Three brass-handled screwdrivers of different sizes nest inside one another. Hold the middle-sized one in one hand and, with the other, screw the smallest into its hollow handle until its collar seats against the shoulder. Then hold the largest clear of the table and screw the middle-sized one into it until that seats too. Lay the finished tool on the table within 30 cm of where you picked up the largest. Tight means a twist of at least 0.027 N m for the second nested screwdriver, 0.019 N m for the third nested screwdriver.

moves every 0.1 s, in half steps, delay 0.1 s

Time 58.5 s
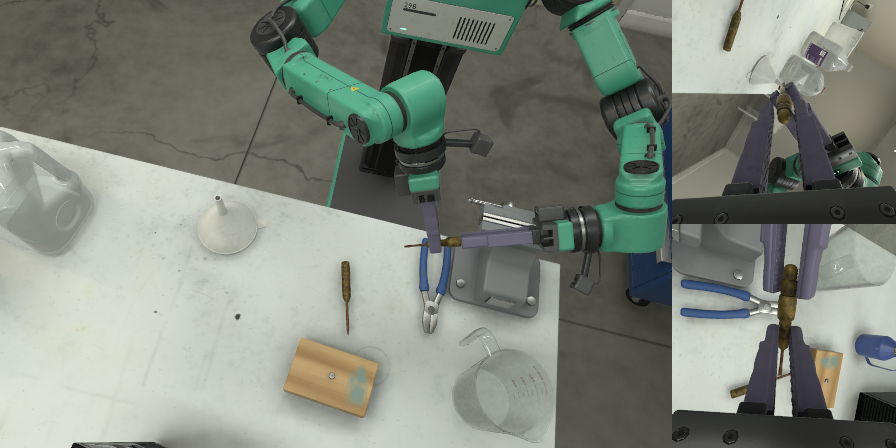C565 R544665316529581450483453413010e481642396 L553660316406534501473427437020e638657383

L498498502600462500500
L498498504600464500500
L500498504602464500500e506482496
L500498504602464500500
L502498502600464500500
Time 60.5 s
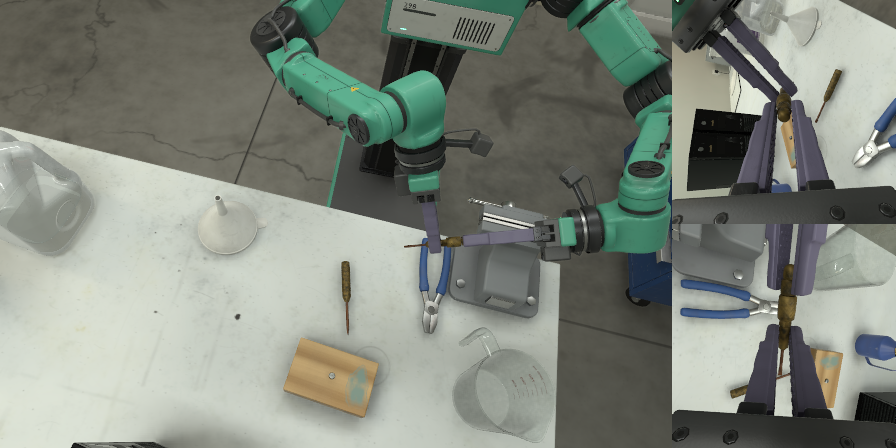C565 R543665316529581450482453413010e481642396 L553660316406534501532586540012e643646383

hold
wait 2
L498498504458514501507e498500498
L498498504418528500500
L498498504404534500500
L498498502404536500500
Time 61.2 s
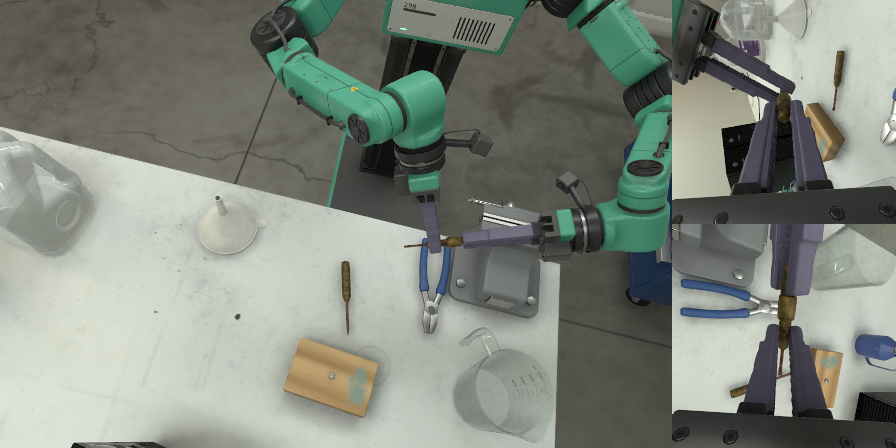C565 R543665316529581450483453413010e481642396 L553660316406534500534594499013e643646383

L498498502404536500500
L498498502404536500500
L498498504402536502500e492510499
L498498504402536502500
L500498504402534500500
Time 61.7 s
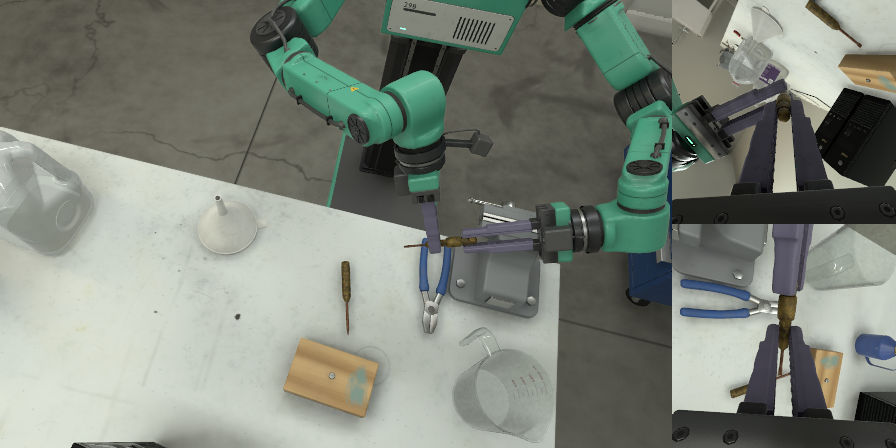C565 R543665315529581450482453413010e481642396 L553660316406534501519553417013e641651383

L498498504404534500500
L498498502404536500500
L498498502402536500500e490510497
L498498502402536502500
L500498502404536502500
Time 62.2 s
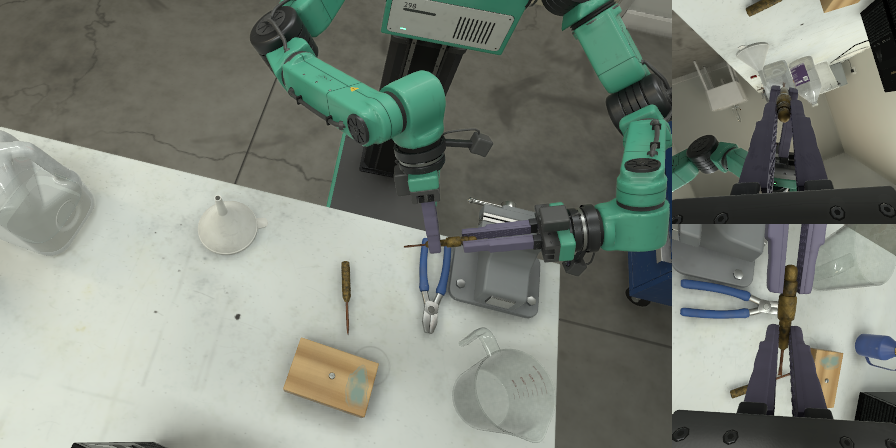C565 R543665315530581450482453413010e481642396 L553660316406535500487465407013e639654383

L500498504404534502500
L498498504402534502500e494508500
L498498502402536500500
L498498502404536500500
L498500502404534500500
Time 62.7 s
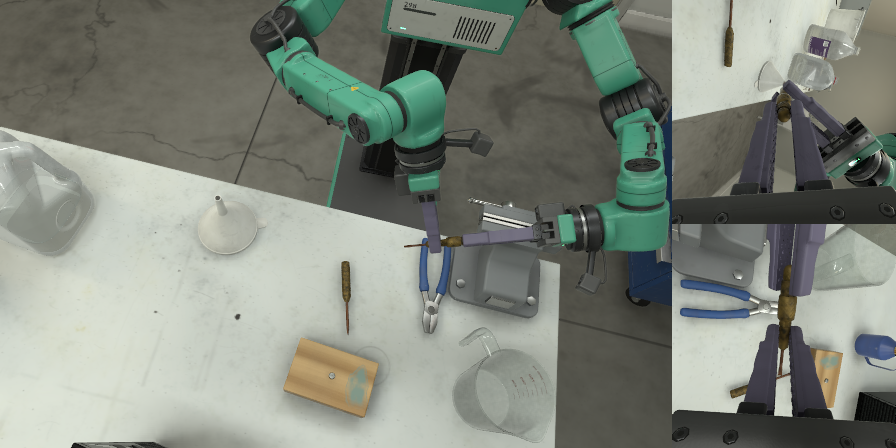C565 R543665316529581450482453414010e481642396 L553660316406535500466409478013e638657383

L498498502406534501500
L500498504426528502507
L500498504452518500500
L498498504476508500500
L498498504e502496498
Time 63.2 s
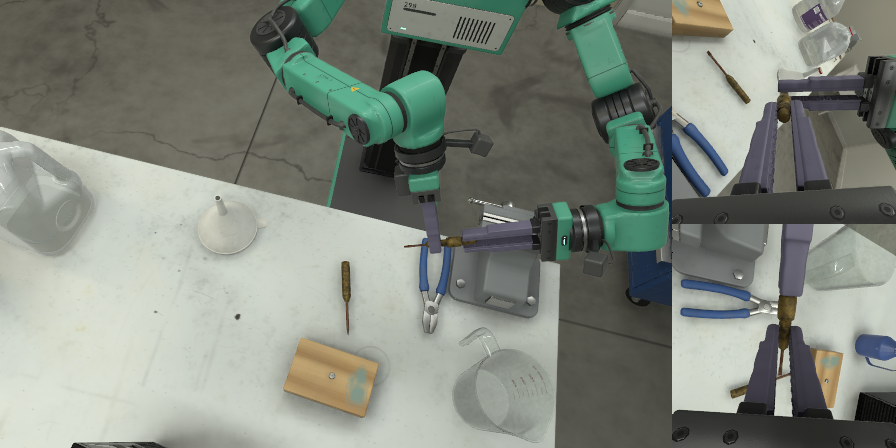C565 R544665316529581450483453413010e481642396 L553660316406535500469417546012e635660384

hold
hold
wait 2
L500498504500500500512
hold
hold
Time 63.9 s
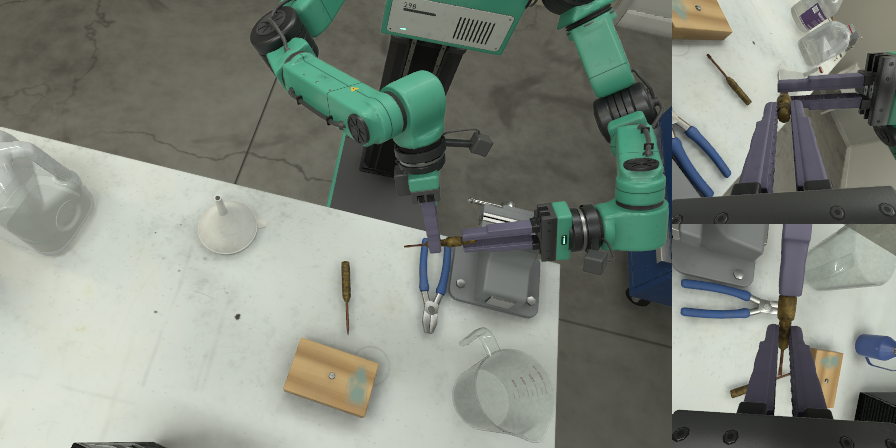C565 R543665316530581450483453413010e481642396 L553660316406534500470417547021e636660384

L498498502
R502498504
R506496504
R512492503
R518490503
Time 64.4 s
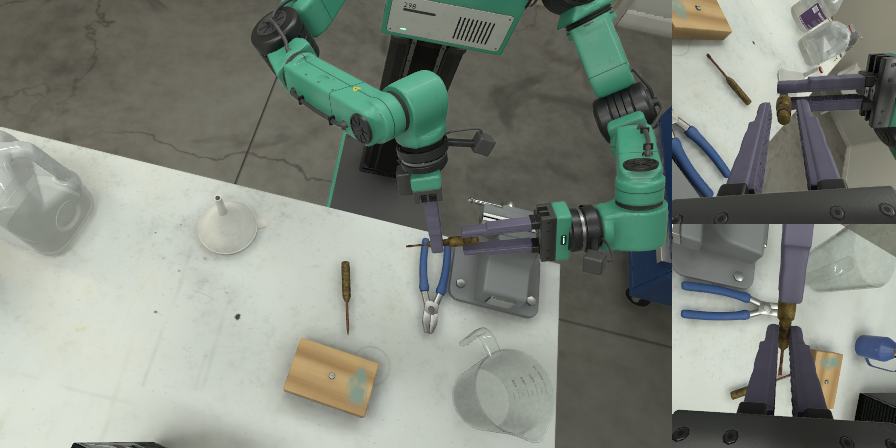C565 R545665316530581450482453413010e481642396 L553660316406534500470417547024e636660384

R520490502
R514492503
R508494503
hold
hold
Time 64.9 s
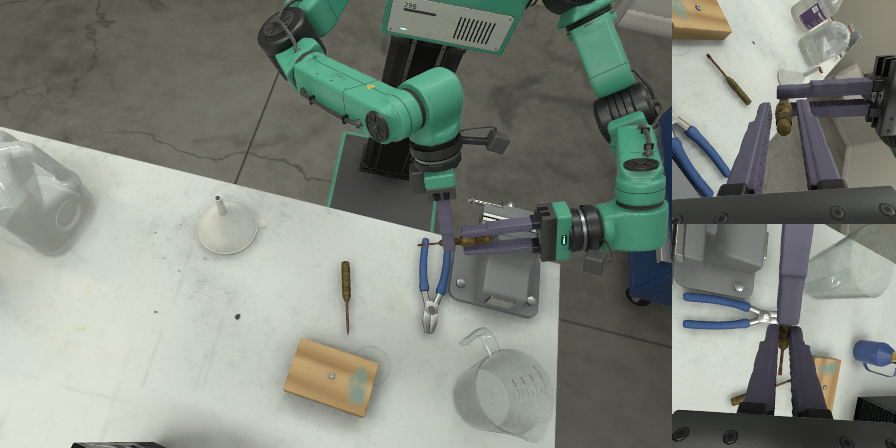C565 R549663316529581450483453413010e484641394 L553660316406534500470417547024e636660384

L500498502500500500476
hold
hold
L498498504
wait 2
R500498502500500500516
hold
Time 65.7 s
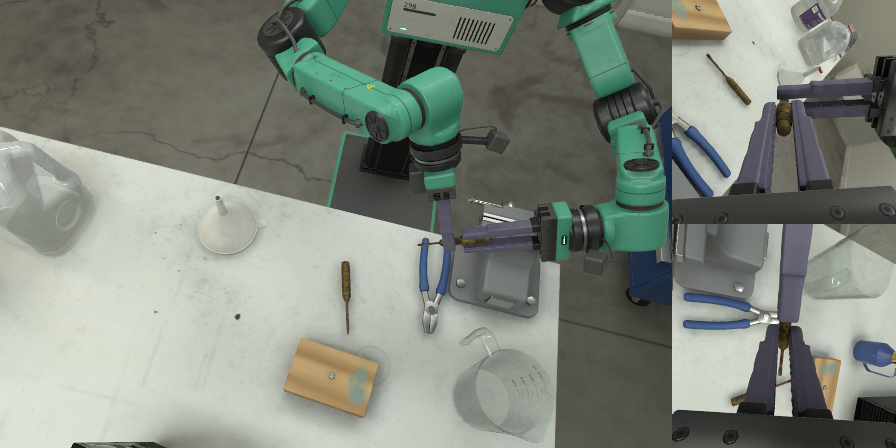C565 R548663316530581450483453413010e484641394 L553660316406534500470417547014e636660384

hold
hold
R494500502
R484502505
R468506507 L500498502522492500500
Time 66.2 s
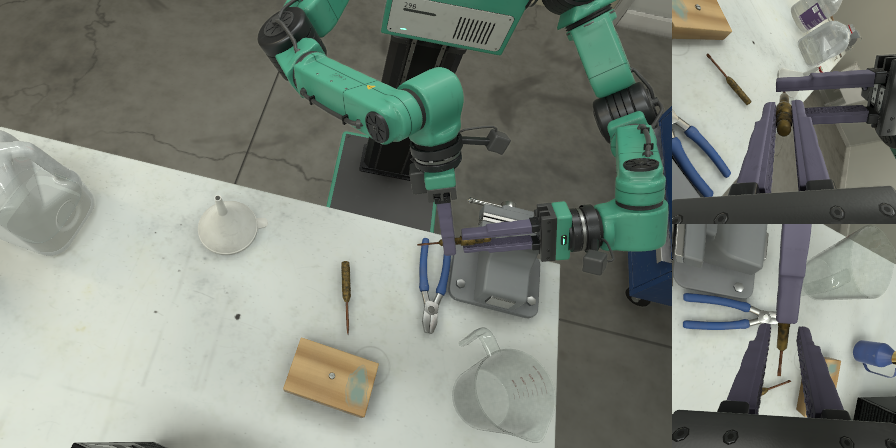C565 R548663315530581450483453413026e484641394 L553660316406534500470417547014e636660384

R448510506 L498498502564476499500
R434516507502504498500 L498498504592466499500
R426524508508512495500 L498498504602464500500
R428532508513524493500 L498498504602462500500e508484495
R438540507519538488500 L500498502602462498500
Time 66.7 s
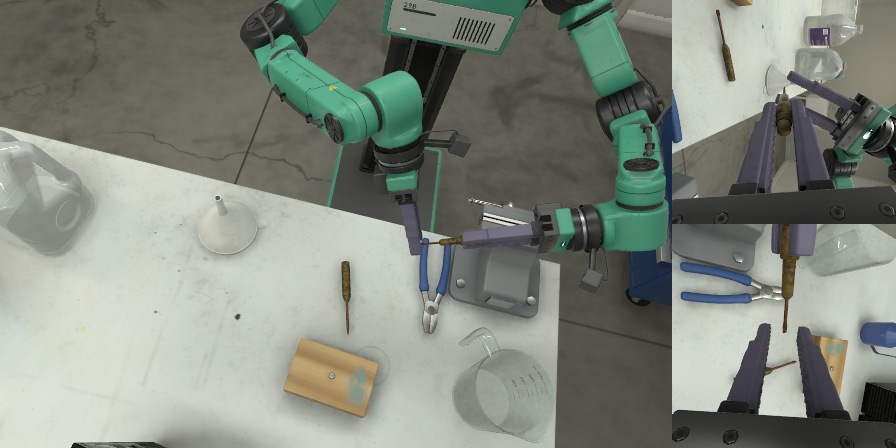C565 R534667317529582451478455413026e476644400 L553660316406534500466407485014e637659383

R452544506525550486500 L502498502602462500500
R462550505529562484500 L500498504604462500500
R466554505529570484500 L500498502604462500500e506484498
R468554507529572486500 L502498502602462500500
R468554507527574488500 L500498504602464500500
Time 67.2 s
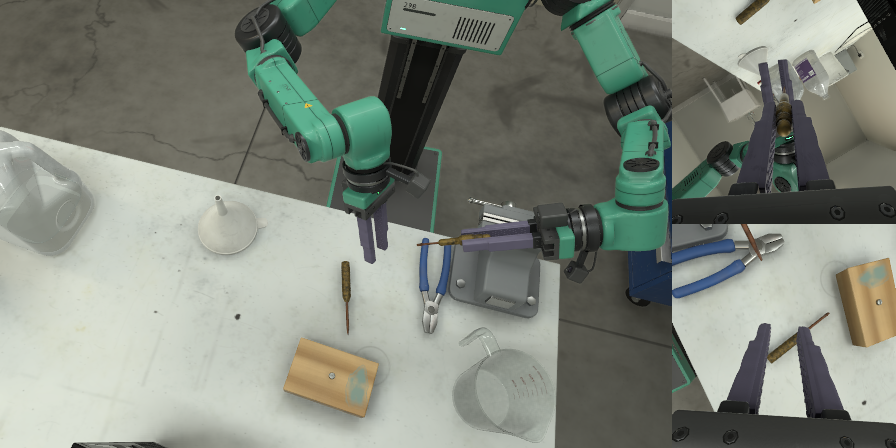C565 R521681317518589459433481428026e474647401 L553660316406535500487465407014e639655383

R468552505523574490500 L500498504602464500500
R472548504519568492500 L500498502604462500500e504482496
R476540506514560495500 L500496502604462500500
R480528506510546497500 L500496504602462500500
R486518505506530498500 L500498504602464500500
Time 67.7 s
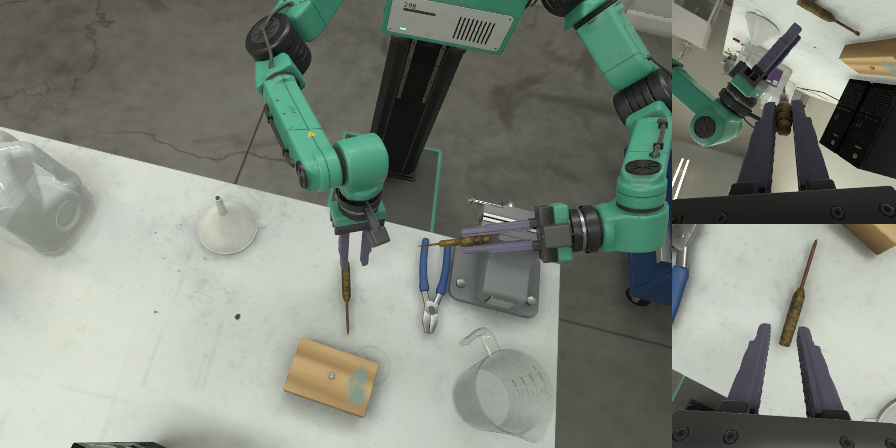C565 R514695318504596472402499482026e478648399 L553660316406534500521557421014e641651383

R492510503504516498500 L498498504580472500500
R498502502502506500500 L498498504538486499500
R500498502
L500498504500500500500
R500498502498500500500
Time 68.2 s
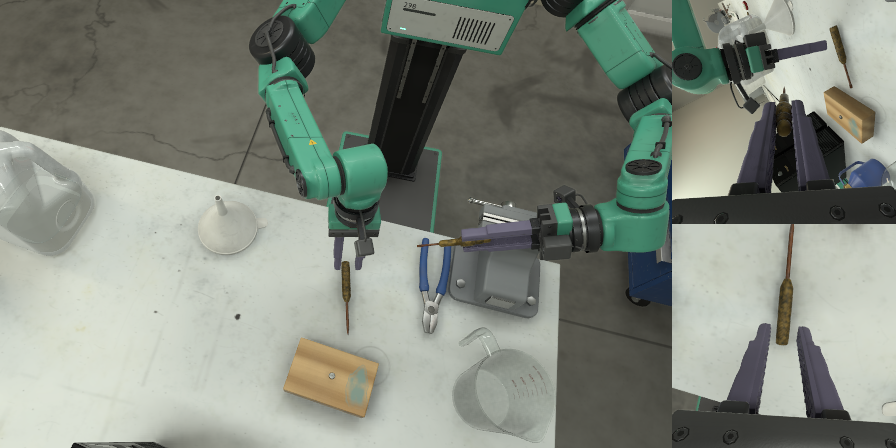C565 R512697318501597475400500497026e480649398 L553660316406535500533589468014e642649383

L500498502
hold
hold
R498504502
R500514500
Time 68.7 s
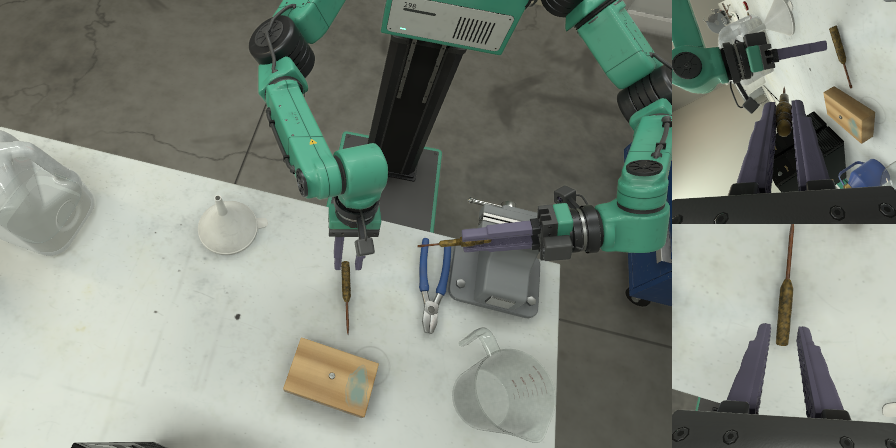C565 R512698318501597474400500497026e480649398 L553660316406535500533589468014e642649383

R500526496
R500534494
R499536492
R500532494
R500520498
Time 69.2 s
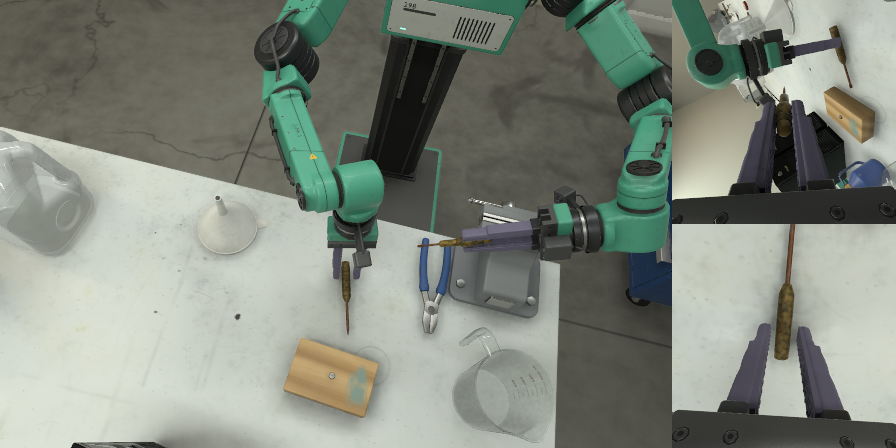C565 R512706316501597474400500497026e482651398 L553660316406535500533589468014e642649383

R500510500
R500504502
hold
hold
R498500502500498500474
hold
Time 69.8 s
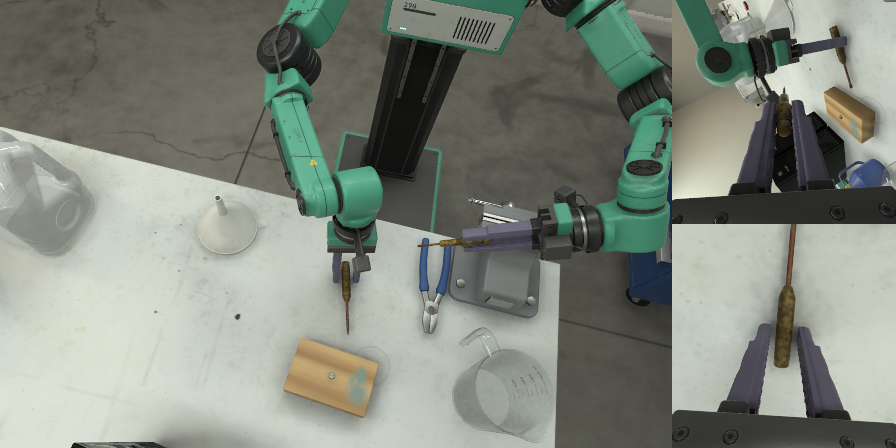C565 R512708315501597474400500497026e483652398 L553660316406534500533589468014e642649383

R498500502500500500500
hold
R500500502
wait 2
R500492502 L498498502538486501500e502488498
R500482502 L498498502576472500500
